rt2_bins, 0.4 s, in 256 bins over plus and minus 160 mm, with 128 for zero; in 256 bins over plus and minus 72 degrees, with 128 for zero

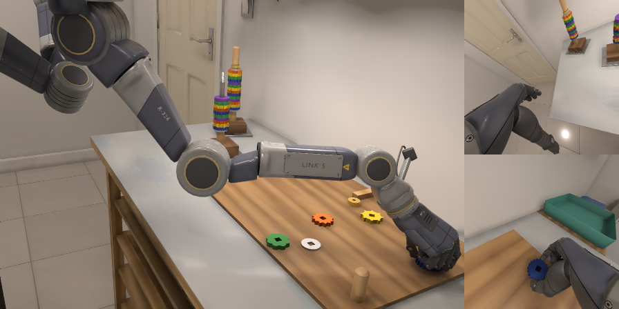R 292 -820 29, 35 -10 -93, -29 -96 -1, 27, tips 15 17 125, 15 75 125, 7 44 69, -10 41 61, -21 39 55. L 489 163 240, 0 0 -100, -100 0 0, 96, tips 15 12 123, 21 -106 124, 4 -106 125, -13 -107 122, -28 -104 102. Base. Camera -504 -727 501, 86 36 -37, 40 -91 5

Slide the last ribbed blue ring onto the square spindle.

0 143 156 176 128 128 135 222 128 128 128 128 128 128 128 128 125 128 129 125 127 129 126 128 128 128 128 128 128 0 128 128 128 128 128 128 128 128 128 128 128 128 128 128 128 128 128 128
